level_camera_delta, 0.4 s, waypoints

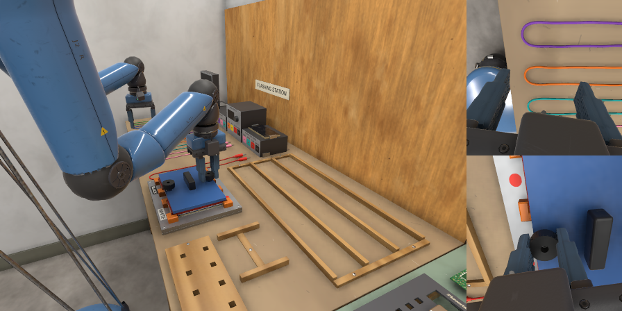R -78 358 655, 0 100 0, -87 0 -49, 29. L -375 328 1044, 0 100 0, 97 0 23, 76. Base. Camera 405, -1 42 91, 100 2 0

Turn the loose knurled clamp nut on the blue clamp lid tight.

R500500500500501500513 L500500501 B501500500
